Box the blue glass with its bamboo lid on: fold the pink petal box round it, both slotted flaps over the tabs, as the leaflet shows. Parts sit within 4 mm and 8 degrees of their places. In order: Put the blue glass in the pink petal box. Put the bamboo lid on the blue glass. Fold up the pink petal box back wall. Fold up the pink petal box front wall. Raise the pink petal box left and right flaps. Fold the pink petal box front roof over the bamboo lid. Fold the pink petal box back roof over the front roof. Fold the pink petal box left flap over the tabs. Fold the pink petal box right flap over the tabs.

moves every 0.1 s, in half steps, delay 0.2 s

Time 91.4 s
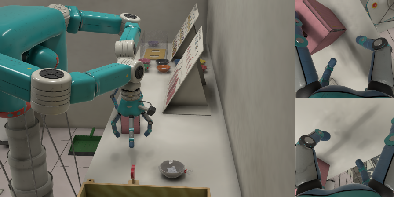C524 R485653518501600500400501498080t500453623i596500609m500547623r404500608e439592461 L478654576502593464400500495067t500541623i591500613m500461623r404500608e477596667

R495426468484500500500 L497460541473500501500i510500493
R498430471487500500500t500499500 L497458548468500498500i510500492
R499442476490500500500 L497460548468500498500e441470590
R499466486 L496462544469500499500i503500497
R498488497497500500500 L497466538474500500500i502500498
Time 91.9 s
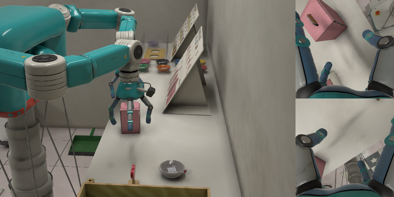C524 R485636509501599489400501498089t500449623i596500609m500552623r404500608e438581459 L478644584503585448400500495090t500552623i594500611m500448623r404500608e469592682

L499480524484500500500i502500498
hold
Li502500498
Li502500498
Li502500498
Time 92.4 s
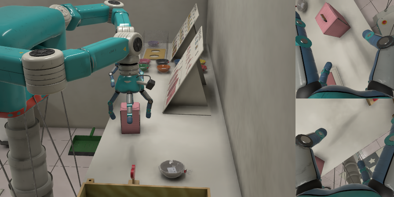C524 R485632507501599486400501498090t500448623i596500609m500552623r404500608e438579458 L478638591504574433400501495090t500552623i592500612m500448623r404500608e458586695

hold
R499498498
Li504500497
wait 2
Li503500497
Li503500497
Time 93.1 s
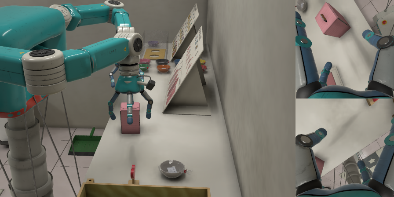C524 R485632507501599486400501498090t500448623i596500609m500552623r404500608e438579458 L478638591504575433400501495090t500552623i592500612m500448623r404500608e458586695

Li503500497
hold
hold
hold
hold
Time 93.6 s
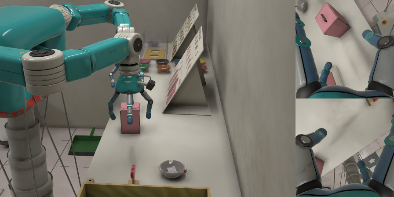C524 R485632507501599486400501498090t500448623i596500609m500552623r404500608e438579458 L478638591504575433400501495090t500552623i593500611m500448623r404500608e458586695

hold
hold
hold
hold
hold
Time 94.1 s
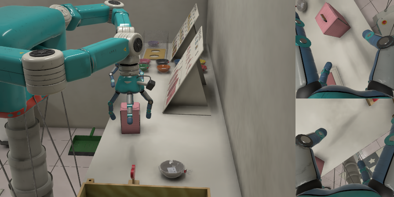C524 R485632507501599486400501498090t500448623i596500609m500552623r404500608e438579458 L478638591504575433400501495090t500552623i593500611m500448623r404500608e458586695

done
